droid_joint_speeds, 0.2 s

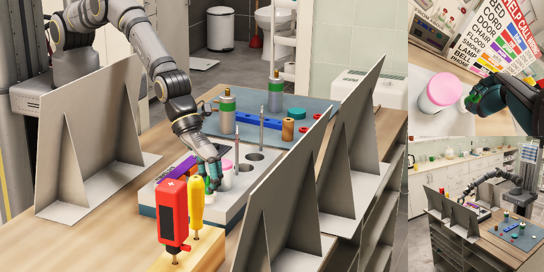R joints 27 59 -4 62 6 20 -2, 618 -306 96, 3 -1 -100, 86 -51 3, 14, tips 13 26 104, 20 52 105, 5 53 105. Torso joints 583. Base. Camera 1123 -1329 689, -41 82 -39, 90 44 -1

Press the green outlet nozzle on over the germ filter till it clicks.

[0.00, 0.01, 0.00, 0.00, 0.00, -0.01, 0.00, 1.00, 0.004, 0.022, -0.012, -0.001, -0.011, -0.006, 0.002, -0.014, -0.009, 0.000, 0.000, 0.000, 0.00]
